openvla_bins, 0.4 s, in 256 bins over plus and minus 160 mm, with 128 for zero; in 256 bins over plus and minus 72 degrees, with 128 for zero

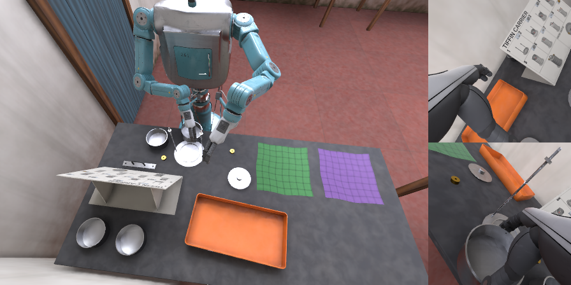R -119 -64 1085, 3 52 85, 21 83 -51, 96, tips 16 -25 116, 21 104 125, 4 103 125. L 13 13 767, -2 51 86, 55 -71 44, 96, tips 15 36 106, 21 -130 107, 4 -131 108. Base. Camera 965, 2 -51 -86

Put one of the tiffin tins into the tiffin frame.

124 165 104 123 139 122 255 128 128 128 128 128 128 128 128 128 128 128 128 128 128 128 255 128 128 128 128 128 128 128 128 128 128 128 128
